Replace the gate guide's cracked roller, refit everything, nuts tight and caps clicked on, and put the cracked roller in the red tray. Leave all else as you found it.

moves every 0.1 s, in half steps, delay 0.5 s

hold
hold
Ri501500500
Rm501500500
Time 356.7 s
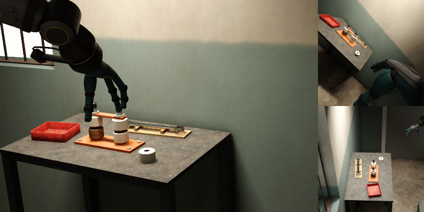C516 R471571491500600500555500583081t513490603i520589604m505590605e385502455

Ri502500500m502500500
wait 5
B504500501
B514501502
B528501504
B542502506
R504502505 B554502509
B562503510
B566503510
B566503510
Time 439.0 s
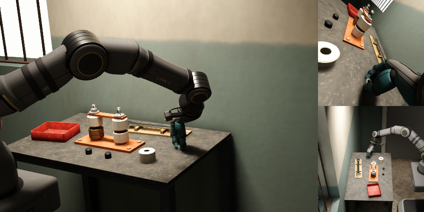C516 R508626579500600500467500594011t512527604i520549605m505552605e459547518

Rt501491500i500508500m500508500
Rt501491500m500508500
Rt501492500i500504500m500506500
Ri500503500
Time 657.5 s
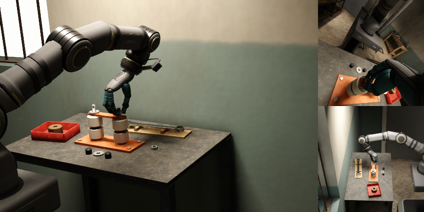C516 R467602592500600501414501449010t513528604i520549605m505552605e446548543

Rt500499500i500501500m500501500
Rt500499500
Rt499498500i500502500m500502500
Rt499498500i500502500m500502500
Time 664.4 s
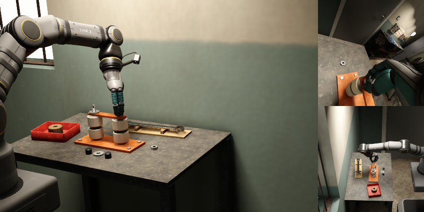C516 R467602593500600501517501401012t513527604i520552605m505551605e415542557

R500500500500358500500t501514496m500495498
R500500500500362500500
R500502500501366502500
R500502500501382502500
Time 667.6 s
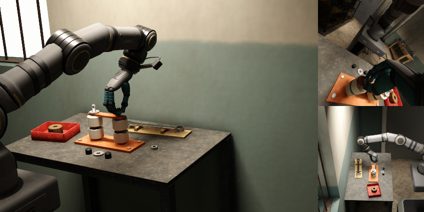C516 R467602593499600501419500441011t512528604i520551605m506550605e445550544

R502500499t500499500i500501500m500501500
hold
Rt500499500i500502500m500502500
Rt500498500i500502500m500502500
Rt500497500i500504500m500504500
Rt501494500i500505500m500507500
Rt501496500m500507500
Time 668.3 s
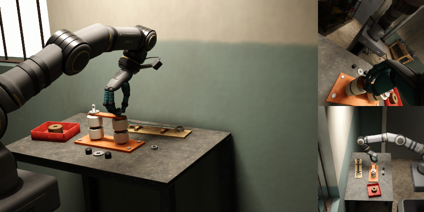C516 R467602593499600500419500441013t512526604i520553605m506552605e445550545

Rt501497500m500504500
Rm500501500
Rm500499500
R500498500
R500498500500528500500
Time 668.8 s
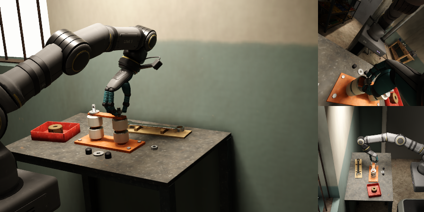C516 R467602593500600500419500441022t512522604i520557605m506557605e445550545

R500498500500570500500
R500498497500610500500
R500498497500632500500
R499498498501640502500
R500498500501642502500
R500498500501644502500
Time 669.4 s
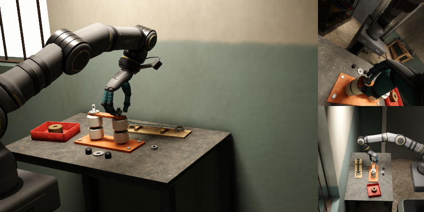C516 R467602593500600500416500446026t513520604i520558605m505559605e445550544

R502498499500642500500
R502500499500642500500
R502500499502642499500
R500500497502642499500
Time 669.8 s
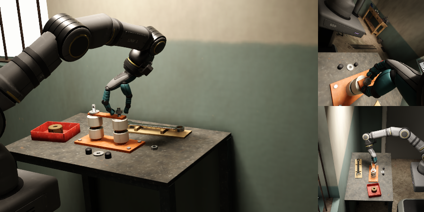C516 R467602593500600500403500525026t513520604i520558605m505559605e447536529

R502500496502642499500
R500500497502628499500
R503500498502608499500
R503498500502588499500
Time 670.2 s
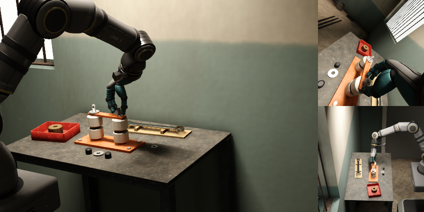C516 R467602593500600499442501582026t513520604i520558605m505559605e440525520

R501498502502580499500
R500498503501576502500
R500498503501574502500
R500498503501572502500
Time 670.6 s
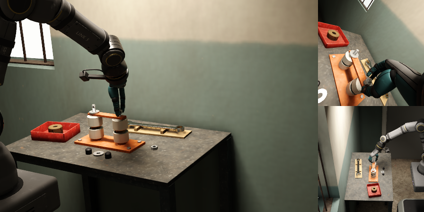C516 R467602592500600499523501597026t513520604i520558605m505559605e421514515

R501498502500576500500
R502498503500594497500
R504498502500616497500
R505496504500634497500
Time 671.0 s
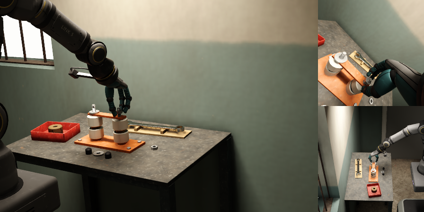C516 R467602592500600499558501581026t513520604i520558605m505559605e415512517

R504496502500642497500
R501498502499644498500
R498500501499642498500
R497502500500642500500
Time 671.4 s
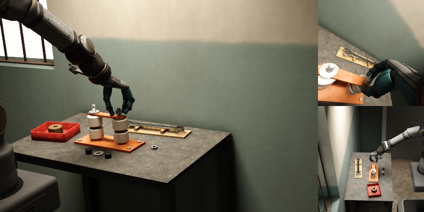C516 R466602592498600499588502547026t513520604i520558605m505559605e409513522

R499502498500640500500
R499502498500640500500
R500502500498640501500
R500500500500640503500
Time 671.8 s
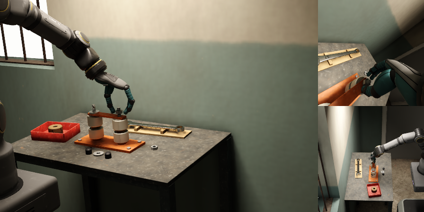C516 R467601593500600500595501470026t513520604i520558605m505559605e405518535

R502500499500632503500
R500498497500594503500
R500498497498552501500
hold
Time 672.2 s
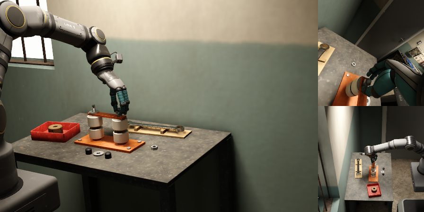C516 R467602593501600501545500411026t513520604i520558605m505559605e408532551

hold
hold
hold
Rt500505500i500495500m500495500
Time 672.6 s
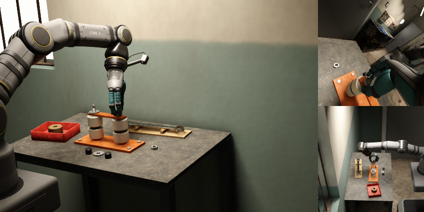C516 R467602593500600500479500402026t513520604i520558605m505559605e421546558

Rt500510500i500490500m500489500
Rt500504500i500499500m500499500
Rt500499500i500499500m500499500
Ri500496500m500496500
Rt500505499i500497500m500496500
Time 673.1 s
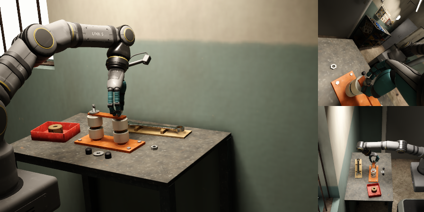C516 R467602593500600499474500403026t513520604i520558605m505559605e422547558

Rt501512497i499495498m500495498
Rt502517495i499494497m499494496
R502500499502476499500m499494497
R502498499503434500500t501514496
